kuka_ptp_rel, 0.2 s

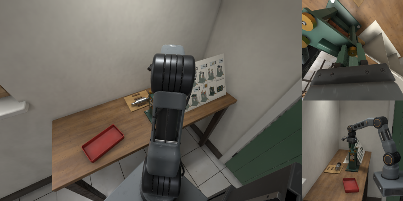R joints 52 20 94 0 65 -87, 344 -367 965, 0 0 -100, 57 -82 0, 24. Torso joints 414. Base. Head -45 46. Camera -3 109 1443, 49 -49 -72, -71 -70 0

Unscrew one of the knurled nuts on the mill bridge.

PTP_REL {A1 -0.08, A2 0.48, A3 -0.67, A4 -0.09, A5 0.65, A6 -23.69}
GRIP(0.0)
